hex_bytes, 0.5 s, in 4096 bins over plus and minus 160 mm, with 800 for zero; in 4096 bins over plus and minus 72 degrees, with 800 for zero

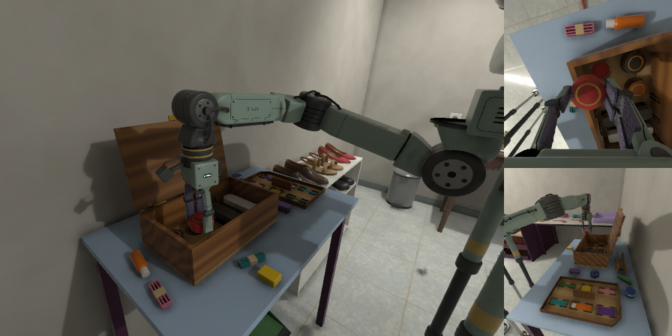R -107 306 466, 0 100 0, -59 0 81, 55. Base. Camera 456, 1 36 93, 100 -3 0

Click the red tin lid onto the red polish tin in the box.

84399BB9781A8029609B8800800800
